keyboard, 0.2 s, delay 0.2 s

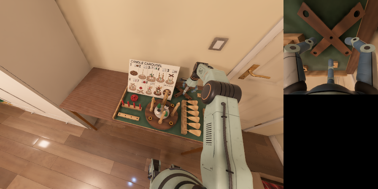R 412 673 544, 0 100 1, 70 -1 71, 83, tips 0 -50 147, 43 25 147, -43 25 146. Base. Camera 744, 0 81 59, 100 0 0

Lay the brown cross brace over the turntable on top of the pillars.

> a1 f14 w1
